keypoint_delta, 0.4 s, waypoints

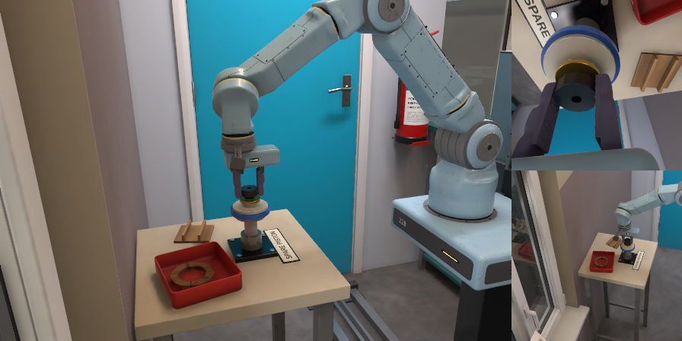R -41 305 779, 0 100 0, -97 0 -24, 34. Camera 442, -1 32 95, 100 4 0

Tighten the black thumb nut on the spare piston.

R505499515478501459516500543
